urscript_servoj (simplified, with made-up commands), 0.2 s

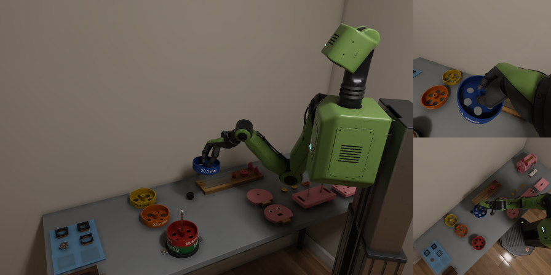R joints 8 17 132 -99 62, 494 -237 227, 33 28 -90, 64 -77 0, 12, tips 15 34 125, 23 61 125, 6 61 125, -10 43 56. Torso joints 760. Base. Camera 307 937 904, 15 -89 -43, -98 -17 2
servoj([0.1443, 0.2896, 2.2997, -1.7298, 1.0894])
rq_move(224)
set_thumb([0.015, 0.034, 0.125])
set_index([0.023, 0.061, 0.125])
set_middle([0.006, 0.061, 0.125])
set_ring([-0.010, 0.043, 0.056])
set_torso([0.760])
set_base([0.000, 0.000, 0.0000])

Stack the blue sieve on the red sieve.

servoj([0.1459, 0.2874, 2.3005, -1.7330, 1.0879])
rq_move(254)
set_thumb([0.015, 0.046, 0.121])
set_index([0.022, 0.055, 0.123])
set_middle([0.006, 0.056, 0.123])
set_ring([-0.010, 0.042, 0.056])
set_base([0.010, 0.001, 0.1157])
